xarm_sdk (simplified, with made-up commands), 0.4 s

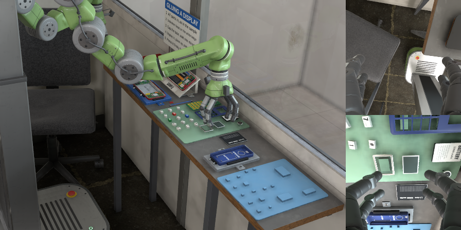R 521 -443 51, 0 -16 -99, 100 1 0, 71, tips 19 -43 147, 18 44 147, -18 44 146, -18 -44 147. L 352 314 79, 0 0 -100, 12 -99 0, 126, tips 18 74 147, 18 -74 147, -18 -74 147, -18 74 147. Base. Camera -405 -1746 961, 43 76 -49, 88 -47 5
right.set_servo_cartesian([521.0, -442.7, 50.7, -179.8, 9.4, 90.5])
right.set_gripper_position(481)
right.move_thumb(18.6, -43.4, 146.8)
right.move_index(18.4, 43.9, 146.5)
right.move_middle(-18.4, 43.6, 146.4)
right.move_ring(-18.4, -43.6, 146.6)
left.set_servo_cartesian([352.1, 313.6, 78.7, 179.9, -0.1, 6.7])
left.set_gripper_position(850)
left.move_thumb(18.4, 74.0, 146.6)
left.move_index(18.4, -74.1, 146.5)
left.move_middle(-18.4, -74.1, 146.5)
left.move_ring(-18.4, 74.1, 146.5)
base.move(0.0, 0.0, 0.0)

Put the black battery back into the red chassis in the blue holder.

right.set_servo_cartesian([541.1, -516.3, 43.9, -180.1, 10.0, 90.4])
right.set_gripper_position(484)
right.move_thumb(18.6, -43.7, 146.8)
right.move_index(18.4, 44.2, 146.5)
right.move_middle(-18.4, 44.1, 146.4)
right.move_ring(-18.4, -44.2, 146.5)
left.set_servo_cartesian([352.2, 313.2, 78.7, 179.9, 0.0, 6.7])
base.move(0.0, 0.1, 0.0)
